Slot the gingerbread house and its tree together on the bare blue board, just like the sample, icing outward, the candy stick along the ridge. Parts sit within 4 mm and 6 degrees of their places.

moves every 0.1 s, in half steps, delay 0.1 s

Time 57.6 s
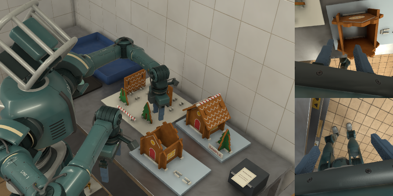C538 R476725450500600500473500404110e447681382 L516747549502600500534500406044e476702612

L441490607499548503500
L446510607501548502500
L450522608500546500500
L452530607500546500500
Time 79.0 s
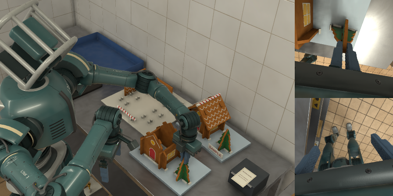C538 R476725450500600500473500404110e447681382 L544770499500600500568500427008e503716562

L500508500
L500508500
L500506500
L500506500
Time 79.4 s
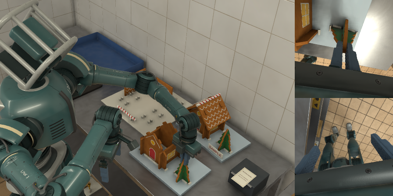C538 R476725450500600500473500404110e447681382 L544771500500600500568500427008e502717562

L500506500
hold
hold
L500502500501500502509
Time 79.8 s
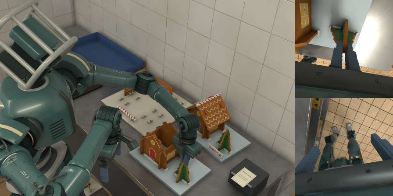C538 R476725450500600500473500404110e447681382 L544772500500600500568500427008e502717562

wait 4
L500500500
hold
hold
L500486500
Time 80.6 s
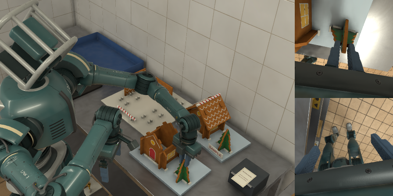C538 R476725450500600500473500404110e447681382 L544773500499600500568501427017e502717562

L500472500
L499460503
L497456508
L491460527
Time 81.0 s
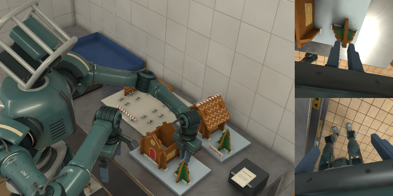C538 R476725450500600500473500404110e447681382 L544766500499600500568500427017e503715562

L484466552500500500527
L478466580500500500500
L472464597
L466464610
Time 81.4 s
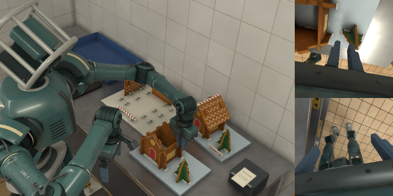C538 R476725450500600500473500404110e447681382 L540759513500600500568500427017e501712573

L465464613
L465464617
L465466617
L463468620
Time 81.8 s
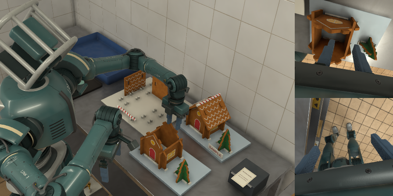C538 R476725450500600500473500404110e447681382 L533751537500600500568500427043e491709594

L465468617501502502500
L463468618
L465472617
L465476619500500500500
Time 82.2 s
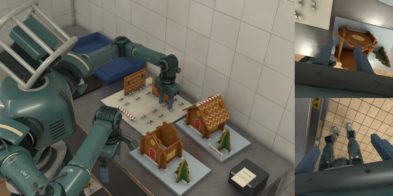C538 R476725450500600500473500404110e447681382 L525744562499600500568500426044e475703612

L464482622
L463494620
L463504620
L462512622502500499500
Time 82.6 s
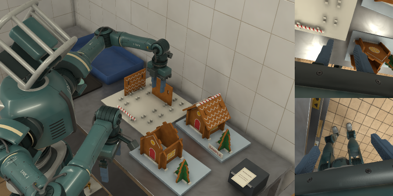C538 R476725450500600500473500404110e447681382 L517741588500600499568500426044e455697623

L462518622e415476519
L465520619e429484511
L466522621
L465524619
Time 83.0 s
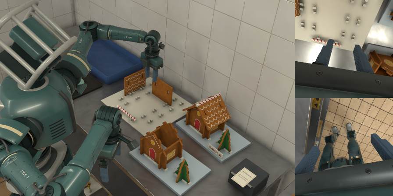C538 R476725450500600500473500404110e447681382 L509745614500600500567500426044e437692627

L465524619
L464526622502502499500
L465526619e478500500
L465528617
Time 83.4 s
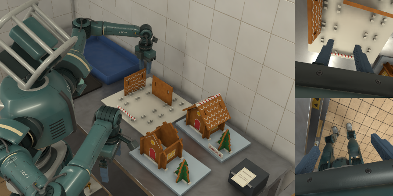C538 R476725450500600500473500404110e447681382 L502750639500600500567500426044e428688628

L468528614
L472528597
L479526577
L488524550
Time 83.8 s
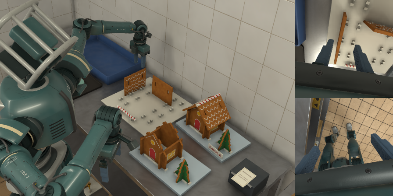C538 R476725450500600500473500404110e447681382 L495756661500600500567500426044e428689628

L494522528
L497514510
hold
L500500500
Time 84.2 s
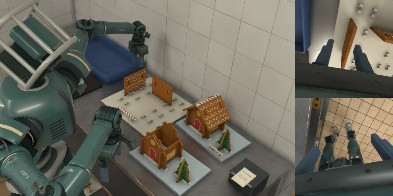C538 R476725450500600500473500404110e447681382 L493760667500600500567500425044e431690628

hold
L501500497500500500482
L499506486
L495514472
L494524464
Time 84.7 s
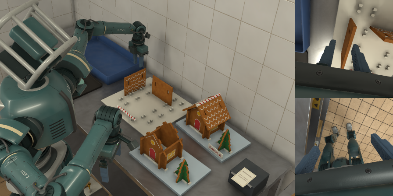C538 R476725450500600500473500404110e447681382 L493761666500600500567500426031e430690628

L495532465e482500498
L496536478e494506500
L499538492500498500500e504506500
L500534500e509508501
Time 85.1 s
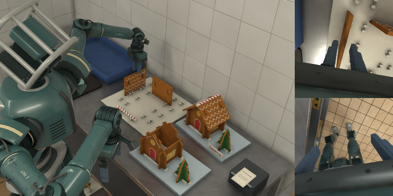C538 R476725450500600500473500404110e447681382 L492767659500600501567500426026e428690628

L501528502
L500516500
hold
hold
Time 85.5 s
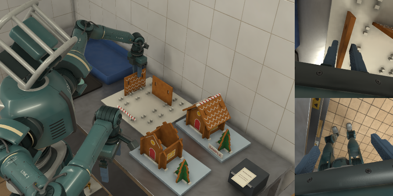C538 R476725450500600500474500404110e447681382 L492773659500600501567501426026e429691628

L500500500500500500482
hold
hold
hold
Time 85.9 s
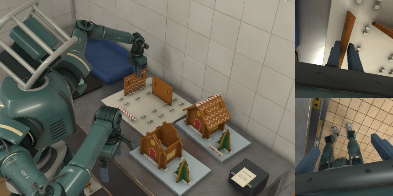C538 R476725450500600500473500404110e447681382 L492773659500600501567501426012e429691628

hold
hold
L500490500
L500478500
L500464500
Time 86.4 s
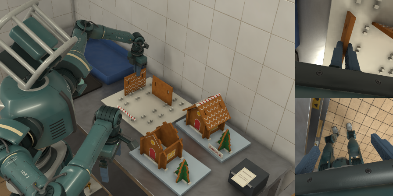C538 R476725450500600500473500404110e447681382 L492771659500600501567500426008e429691628

L499452498
L501436487
L505422468
L510414442497500497500
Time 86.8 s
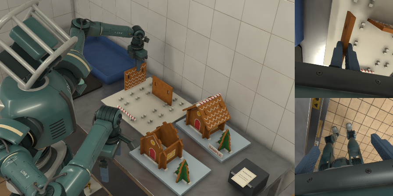C538 R476725450500600500473500404110e447681382 L493760657500600501567500426008e426689628

L513414419493500494500e473492498
L521422401487500490500e473502498
L526434393484500487500
L534448384483500485500
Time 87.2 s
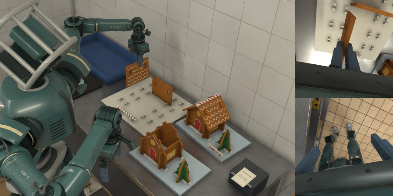C538 R476725450500600500473500404110e447681382 L496743640506600495567492426008e420687627

L541460381483500485500
L549474380481500486500
L555482377481500486500e530518505
L558488380481500486500
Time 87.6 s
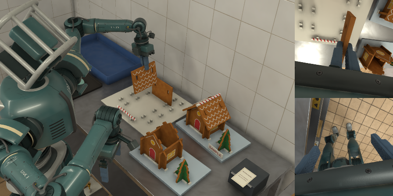C538 R476725450500600500473500404110e447681382 L505735615516597484566477428008e421688627

L560488380481500486500
L559484382481500486500
L559480382483500483500
L560480384483500483500
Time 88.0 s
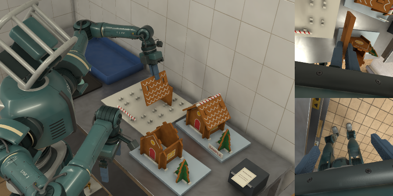C538 R476725450500600500473500404110e447681382 L519731587528591470562459433008e434691628

L557480383483500485500
L554482382481500486500
L551488379481500486500
L545502379483500485500
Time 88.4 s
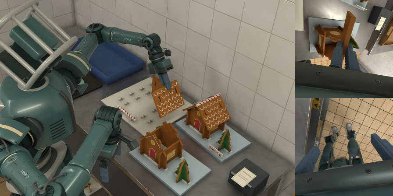C538 R476725450500600500473500404110e447681382 L531728561537583459557445439008e449695625

L537518380483500485500
L521542391483500485500
L507564403483500485500
L493578423489500489500
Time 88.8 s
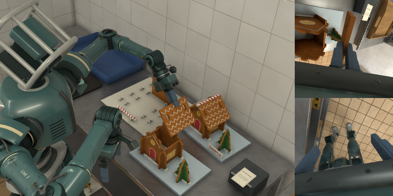C538 R476725450500600500473500404110e447681382 L536734540545575451551434445008e459699622

L484582442493500494500
L480570467497500497500
L480554487e502504499
L484538502
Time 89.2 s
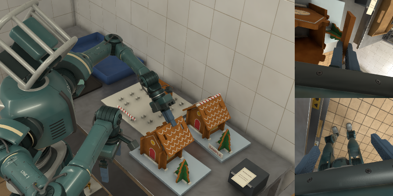C538 R476725450500600500473500404110e447681382 L534750529548571448548429448008e464704619

L487524510
L492512507
hold
hold
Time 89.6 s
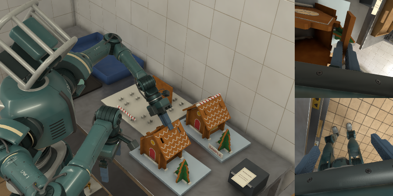C538 R476725450500600500473500404110e447681382 L531754530548571448548429448008e463703620

L498500501
L497504503
L498506505499498498500
L496508506
L496508506
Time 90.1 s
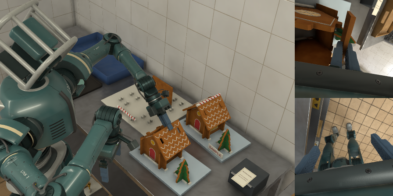C538 R476725450500600500473500404110e447681382 L531756531549570448548429448008e462703620

L494508507
L494508507
L493508505
L495506504
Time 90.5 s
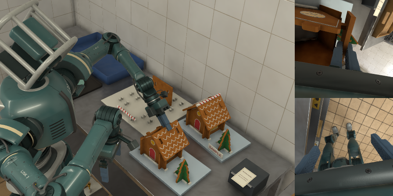C538 R476725450500600500473500404110e447681382 L530757532549570449548429448008e461703621

L497504503
L497504503
L497504503
L497502503
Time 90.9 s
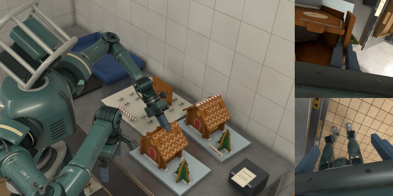C538 R476725450500600500473500404110e447681382 L529758533549570448548429448008e460703621

hold
hold
L500500500500500500509
hold
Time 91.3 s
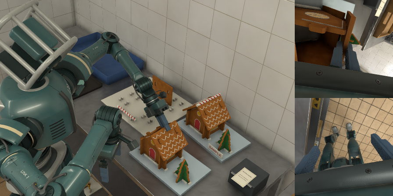C538 R476725450500600500473500404110e447681382 L529759533549570448548429448009e460703621

hold
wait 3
L494492507
L486480514
L479468523
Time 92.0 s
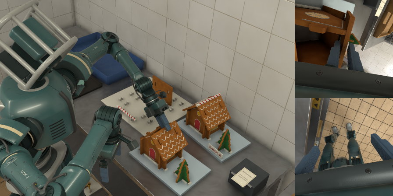C538 R476725450500600500473500404110e447681382 L528758534549570448548429448017e459702622

L474462532502502499500
L471456552505508502500
L470454572510518503527
L473456588516530502500
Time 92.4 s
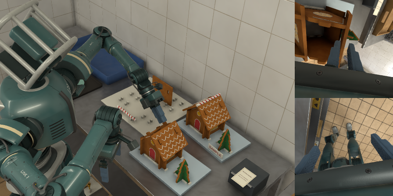C538 R476725450500600500473500404110e447681382 L522749543546572449546431445017e445694626

L474458598520538503500
L475458605523544504500
L478458608526546500500e462494502
L481462615527548498500e473502502
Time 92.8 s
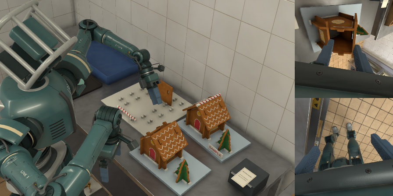C538 R476725450500600500473500404110e447681382 L516740564531581450529442424044e433689628

L483470621527548498500
L486480624526546496500
L490488627526546494500
L494498627526546490500
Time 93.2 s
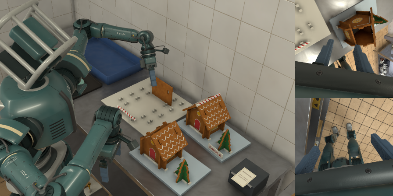C538 R476725450500600500473500404110e447681382 L513734586519588456503455411044e430689628

L499512629525548488500
L503526628525548486500e509510501
L508536624523546487500
L513546620521546483500
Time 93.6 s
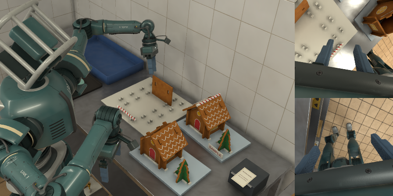C538 R476725450500600500473500404110e447681382 L512735612513593466469471409044e430690628

L515554614521546481500
L515560608520544479500
L517564603518542480500
L515562587513534484500
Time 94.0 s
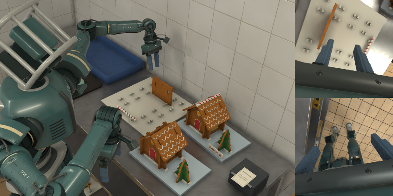C538 R476725450500600500473500404110e447681382 L515746636516595474438489422044e435691628

L515556570509522490500
L511546545504512494500
L505536524
L502522510
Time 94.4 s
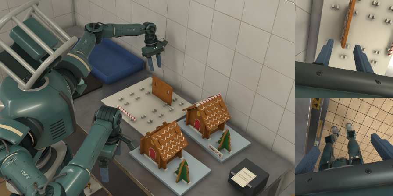C538 R476725450500600500473500404110e447681382 L518757651520595476425499434044e442694627

hold
hold
hold
L491510495502500499482
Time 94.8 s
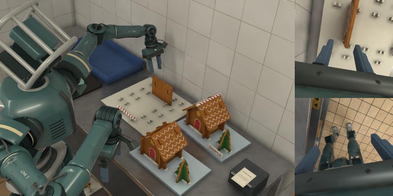C538 R476725450500600500473500404110e447681382 L518760652520595476424500435044e444695627

L486524491
L484534491
L491540495499498498500
L497542497
